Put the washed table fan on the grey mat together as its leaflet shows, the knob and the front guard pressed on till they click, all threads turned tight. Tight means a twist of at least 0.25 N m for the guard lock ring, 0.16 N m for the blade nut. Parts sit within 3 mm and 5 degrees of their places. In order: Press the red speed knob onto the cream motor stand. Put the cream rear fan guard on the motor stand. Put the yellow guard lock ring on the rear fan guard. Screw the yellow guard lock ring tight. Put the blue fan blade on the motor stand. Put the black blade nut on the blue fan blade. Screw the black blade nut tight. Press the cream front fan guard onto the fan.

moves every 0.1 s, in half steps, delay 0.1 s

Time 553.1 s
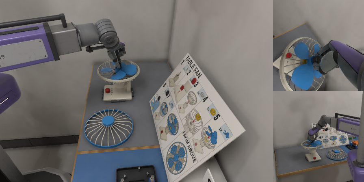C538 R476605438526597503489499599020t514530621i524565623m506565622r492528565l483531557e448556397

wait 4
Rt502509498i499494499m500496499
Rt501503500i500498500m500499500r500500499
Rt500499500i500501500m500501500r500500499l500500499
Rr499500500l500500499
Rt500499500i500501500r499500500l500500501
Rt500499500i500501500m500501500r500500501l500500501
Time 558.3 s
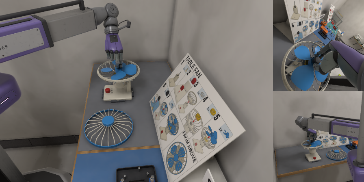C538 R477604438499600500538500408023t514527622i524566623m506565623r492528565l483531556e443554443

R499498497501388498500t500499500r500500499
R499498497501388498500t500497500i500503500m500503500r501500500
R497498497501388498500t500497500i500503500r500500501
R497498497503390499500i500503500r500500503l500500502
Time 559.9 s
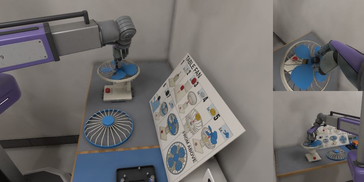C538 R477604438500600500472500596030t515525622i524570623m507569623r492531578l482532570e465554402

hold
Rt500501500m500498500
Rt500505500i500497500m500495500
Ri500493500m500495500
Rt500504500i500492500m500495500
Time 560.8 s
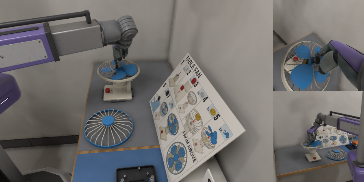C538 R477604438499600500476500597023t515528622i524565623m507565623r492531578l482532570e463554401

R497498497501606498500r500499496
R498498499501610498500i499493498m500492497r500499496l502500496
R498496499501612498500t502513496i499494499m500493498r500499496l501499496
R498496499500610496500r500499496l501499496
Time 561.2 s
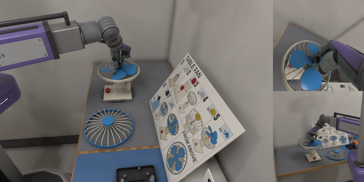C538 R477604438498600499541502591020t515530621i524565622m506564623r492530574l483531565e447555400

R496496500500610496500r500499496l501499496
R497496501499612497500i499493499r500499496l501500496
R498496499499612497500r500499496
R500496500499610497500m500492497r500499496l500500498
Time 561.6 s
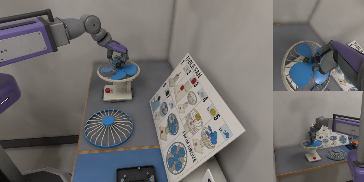C538 R477604438498600500595502532020t514530621i524565623m506564623r492529569l484530560e432554410

R500496500499610497500
R500496500499612497500r500500497l500501499
R500496500498614499500
R500498500498614499500
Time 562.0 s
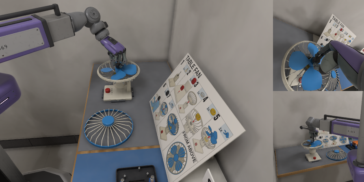C538 R477604438500600501583501444020t514529621i524565623m506564623r492528566l483531557e436554434

R500498500497612501500r500501498
R501496498497604501500
R501496498497566501500
R501496498497524501500
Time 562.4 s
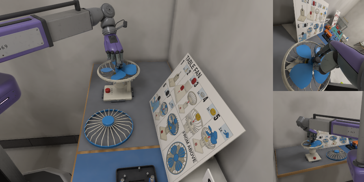C538 R477604438500600501527501404020t514529621i524565623m506564623r492529564l483531557e448554445

R499496497
Rt503511497i499495499m500494498r499500498
Rt502507498i499497499m500496498r500500499
Rt501502500i500499500m500499500
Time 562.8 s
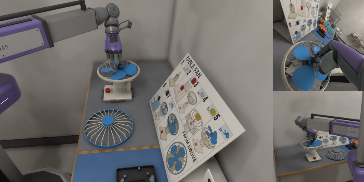C538 R477604438500600500517500401021t514529622i524565623m506564623r492529564l483531557e450555447

R499496497500494500500t499500500i501500500m500501500r501500500
R499498497500456500500i500501500
R499498497500414500500t500500499m500501500
R499498497500394500500t500499500i499501500r499500500
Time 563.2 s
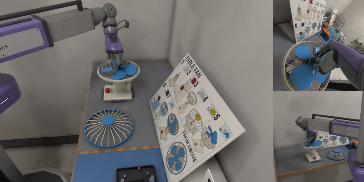C538 R477604438499600500538500408024t514527622i524566623m506566623r493529564l483531557e447554446

R498498499500390500500t500498500i500503500m500503500
R498498499503386499500t500498500
R497498497503388499500
R497498497503388499500t501500500m500502500r499501506l500499505
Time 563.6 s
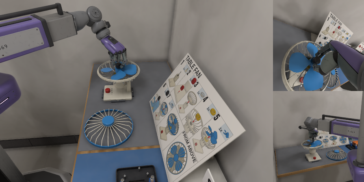C538 R477604438499600499597501474029t514525622i524569623m506569623r492529565l483531557e431555425

R499498497503388499500r499501507l500500505
R499496497503388499500m500500499r500501504l499501507
R501496496503390499500r500501503l500500504
R501496496504390500500r500501503l500500506
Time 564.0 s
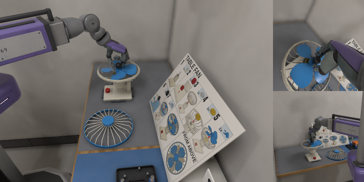C538 R476604438499600498585502553029t515526622i524569623m506569623r492530572l482531564e435555407

R501498496504388501500l500500505
R501498498504390501500r499501503
R500496500504388501500r499501503
R501496498504388501500l500501502
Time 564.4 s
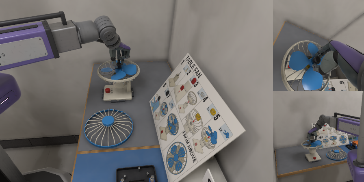C538 R477604438500600499520501598029t515526622i524570623m506569622r491531576l482531568e452555399

R501496498501396503500r500500502l501501502
R501498498501434503500
hold
Rl500501501
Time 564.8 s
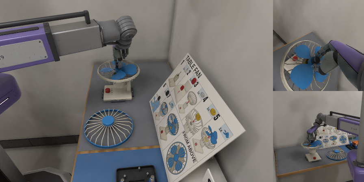C538 R477604438500600500470500595029t515526622i524570623m506569622r491531579l482532570e466554402

hold
Rt500501500i500497500m500499500
Rt500505500i500494500m500496500
Ri500494499
Rt500501500i500494499m500496500
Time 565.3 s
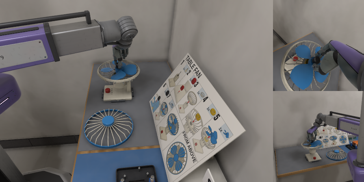C538 R477604438500600500470500595024t515527622i524566623m506567622r491531579l482532570e466555402

R498498499500506500500t500499500i500498500m500496500
R498498499500544500500t500502499i499500500m500501500
R499498497500586500500t501509498i499498499m500499499r500499498l501500499
R497498497501608498500t502514496i499494498m500496498r500499496l501499496
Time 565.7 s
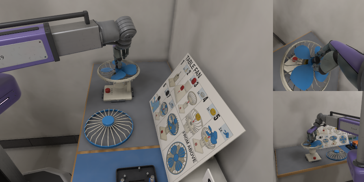C538 R477604439500600499483501599023t514527622i524565623m506565623r491531579l482532570e463555401

R496496499501610498500t503515496i499492498m500493498l502499496
R496496499501612498500t503513496r500499496l502499496
R498496499499610497500r500499496l501499496
R496496499499612497500r500499496l501499496
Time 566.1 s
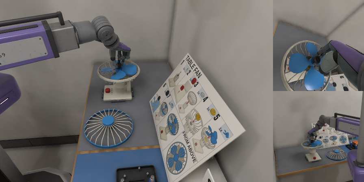C538 R477604438498600499559502581021t514529622i524564623m507565623r491530575l483531566e443555401

R498496499500610496500r500499496l501499496
R498496499500610496500m499493497r500499496l501500496
R498496499499612497500r500499496
R500496500499612497500r500499496l500500498
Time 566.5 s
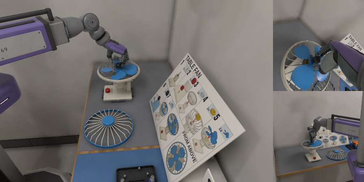C538 R477604438499600500599501513021t515529622i524565623m507565623r492529570l484530560e431555414

R500496500498612499500r500500496l500500498
R498496499498612499500
R500496500498612499500m500494498r500500496l500501499
R500496500497612501500
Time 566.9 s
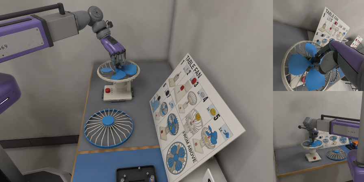C538 R477604438500600501577501436021t515529622i524564623m506565622r492528567l484530557e435555434

R501496498497604501500
R501496498497564501500
R499496497497526501500
hold
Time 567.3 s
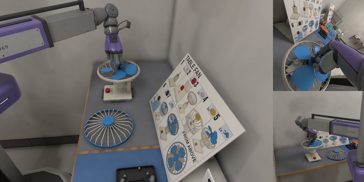C538 R477604438500600500519500402021t514529622i524564623m506565623r492528565l483531556e450555447

hold
Rt501510497i499495499m500495498
R499496497500492500500t500503499i500498499m500498499r500500499
R499496497500454500500t500499500i500501500m500501500r500500501
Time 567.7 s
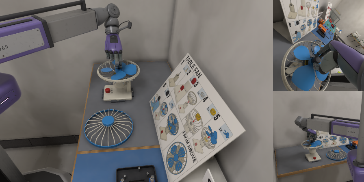C538 R477604438500600500517500401021t515529622i524564623m506565622r492528565l483531556e450555447

R498496499502414501500r499500500
R498496499500394500500i500501500m500501500r500500499
R499498497501388498500t500499500i500501500m500501500r500500499
R499498497501388498500t500498500i500502500m500502500
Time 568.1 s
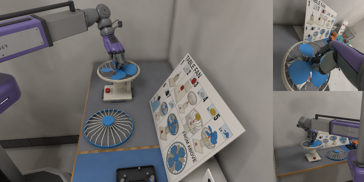C538 R477604438499600499571500430024t515527622i524566623m506567623r492528565l483531556e436555435

R497498497503390499500m500502500
R498498499502388501500
R499498497503388499500i500501500r500500503l500500502
R499496497503390499500m500501500l499500509
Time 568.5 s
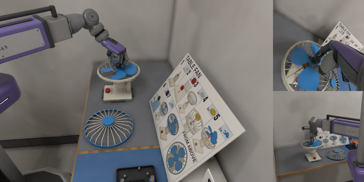C538 R477604439498600499600502505028t515526622i524568623m506569623r492528565l483531556e431555415

R500496496503390499500r500502508l500499509
R501496496504390500500i500501500r500502507l500501506
R501498496504388501500r500501504l500501502
R501498498504390501500r499501503l500501502
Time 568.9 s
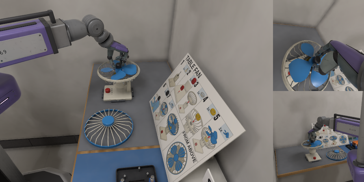C538 R476604438500600498572502569029t515525622i524569623m506570623r492530573l483531565e438555403

R500496500504390501500r499501503l500501506
R501496498503388503500
R501498498501396503500r500501502l500501502
R501498498501434503500l500501502
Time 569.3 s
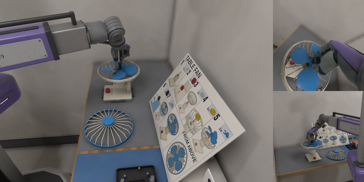C538 R476604438501600499498501600029t515525622i524570623m506570623r491531578l482532569e458555400

hold
R499496497501496503500l500500501
hold
R498498499t500502500i500499500m500499500
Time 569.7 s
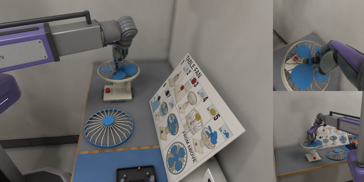C538 R477604438500600500470500595029t515525622i524570623m506570623r491532579l482532570e466555402

Rt500505500i500496500m500495500
hold
Rt500499500i500495500m500495500
Rt500499500i500495500m501500500
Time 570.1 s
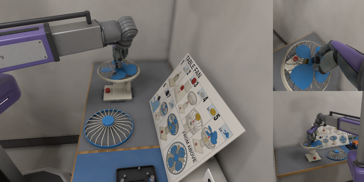C538 R477604438500600500470500595024t515528622i524566623m506566623r491532579l482532570e466555402

Rt500502500i499498500m500499500
R499498497500508500500t501509498m500497499r500499498
R499500497500546500500t501513496i499497499m499495498r500499496l501499496
R499500497501586498500t501511497l502499496
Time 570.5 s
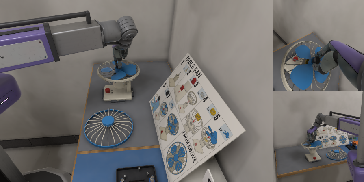C538 R477604438499600500472500596023t515527622i524565623m507565623r491531579l482532570e466555402

R496498499501606498500t501511497i499494499m500493498r500499496l502499496
R498498499501612498500t501512497i499493499r500499496l501499496
R498498499499610497500t502514496i499493498m500492497r500499496l501499496
R498498499499612497500i499493498r500499496l501499496
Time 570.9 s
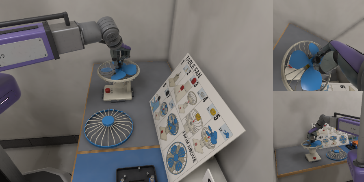C538 R477604438499600499541501591021t514529622i524564623m507565623r491530574l483531565e447555400

R498498499501612498500r500499496l501500496
R498496499501612498500r500499496
R498496499499610497500t503514496r500499496l500500498
R498498499497610497500r500499496l500500498
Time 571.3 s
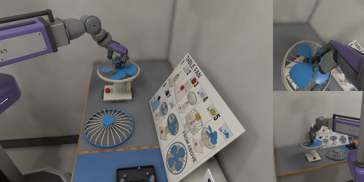C538 R477604438498600500598502522020t514529622i524564623m507565623r492529569l484530559e431555415

R498496499497610497500
R500496500499612497500r500500496l500501499
R501498498498612499500
R501498498497612501500
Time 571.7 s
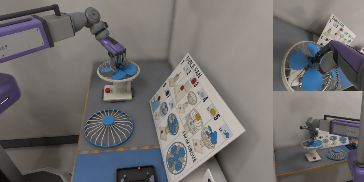C538 R477605438500600501583501444020t515529622i524564623m507565623r492528566l483531557e435555434

R500496500497612501500
R498496499497604501500
R499496497497566501500
R499496497497524501500
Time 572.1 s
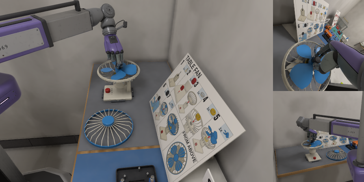C538 R477605438500600501527501404020t515529622i524564623m507565623r492528565l483531556e447555445

hold
Rt501510497i499495499m500494498r500501498
Rt501507498i499496500m500496499
Rt500503500i500499500m500498500r500500499
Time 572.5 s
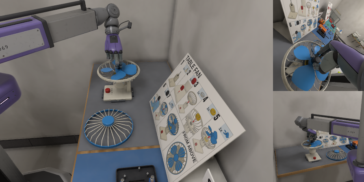C538 R477604438500600500517500401021t515529622i524565623m507565623r492529565l483531556e450555447

R499498497500494500500t501500500i500500499m499500500r500499501
R499498497500456500500t500500499i500500499m500501500
R498498499500414500500t500500499i500501499
R498498499500394500500t499500500i500502500m500501500
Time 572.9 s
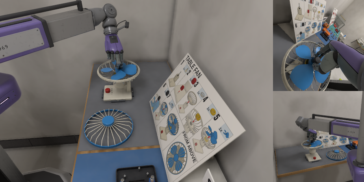C538 R477604438499600500547500412024t516527622i524566623m507566623r492528566l483531557e443555443

R499498497500388500500t499498500i500503500m500503499r500500499
R499498497503388499500m500503499
R499498497503388499500t500498500i500501500
R499498497503388499500m500501500r500500503l500500505
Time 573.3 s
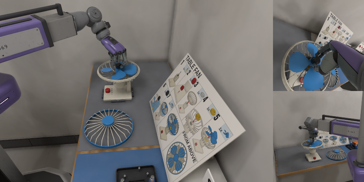C538 R477605438499600499597501474029t515525622i524569623m506569622r492528566l483531557e431555425

R499496497503388499500r499502506
R499496497503388499500i500501500r499502507l499501509
R499496497503390499500r500501505l499500505
R501498496504390500500r500501504l500500503
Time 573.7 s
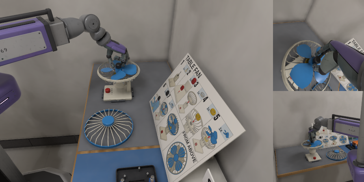C538 R476605438499600498585502553030t515525622i524569623m506570622r491530573l482531565e435555407

R501496496504390501500t500501500r500501503l500501502
R501496498504388501500r500502503l500501506
R501496498504388501500l500501505
R501498498504388501500
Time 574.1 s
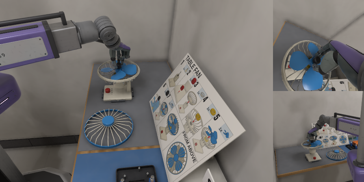C538 R477604438500600498519501598029t515526622i524570623m506570622r492532577l482532569e452555399

R501498498503396503500
R501496498501434503500
R501496498501476503500
hold
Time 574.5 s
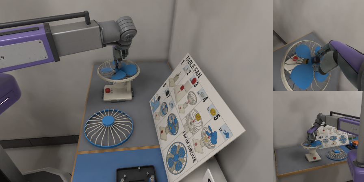C538 R477604438500600500470500595029t515526622i524570623m506570622r492532578l482532570e466555402

hold
R498500499500500500500t500502500i499499500m500499500
Rt500505500i499495500m500496500
Rt500505500
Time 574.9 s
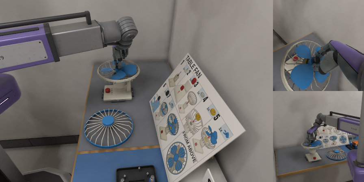C538 R477604438500600500470500595027t515527622i524569623m506569622r492532578l482532570e466555402

R499498497500508500500t500500499i500495500m500496501
R498498499500546500500i500498500m500496500
R498498499500586500500t500502500m500500499
R497498497500606500500t501509498i500496499m500499498r500499499
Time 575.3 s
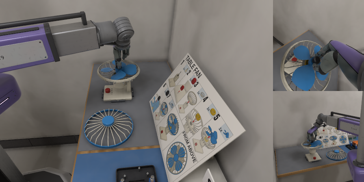C538 R477605439499600499502501600024t515527622i524565623m507566623r492532578l482532570e458555400

R497498497499610497500t501514497i499494499m499495498r500499496l501499497
R499496497499612497500t502515495i499492498m499493498
R498496499501612496500t503513496i498491498r500499496l502499496
R498496499500612496500t503513496r500499496l502500496
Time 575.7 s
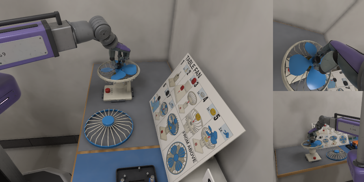C538 R477605438498600499567502574020t514530622i524565623m506565622r492531575l482531567e442555401

R498496499499610497500r500499496l502500496
R498496499499610497500r500499496l501499496
R498496499499610497500r500499496l500499496
R500496500497610497500
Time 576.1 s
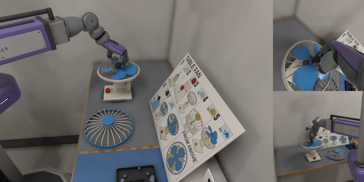C538 R477605438499600501600501492020t514530622i524565623m506565622r492529570l484530561e430555419

R501496498496612499500i499490498r500499496l500500498
R501496498498612499500
R501496498498612499500r500500496l501501498
R499496497498612499500
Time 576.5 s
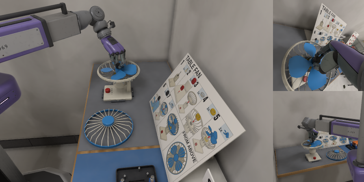C538 R477605438500600501570501428020t514530622i524565623m506564622r492529567l483530559e435555434

R499496497497604501500
R501496498497568501500i498491498r500500497
hold
R499496497499504502500
